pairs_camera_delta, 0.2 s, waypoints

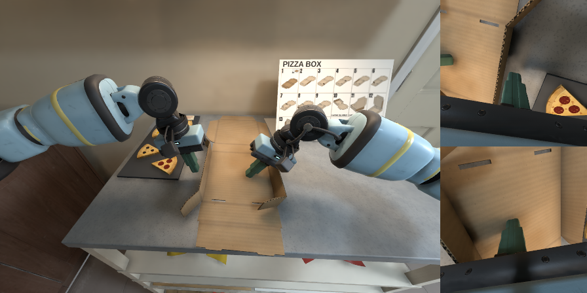R 91 79 456, -50 64 59, -86 -44 -26, 0. L -72 59 427, 24 76 60, -97 13 22, 0. Base. Head 3 39. Camera 364, 0 -78 -63

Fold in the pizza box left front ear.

R: position x=-1 y=+10 z=+7 rotation rx=-0.7 ry=+0.2 rz=-0.6 | L: position x=-11 y=+33 z=-26 rotation rx=-0.5 ry=+0.3 rz=-0.4 | base forward=+0 left=+0 turn_left=+0.0 | head pan=-0.1 tilt=-0.1
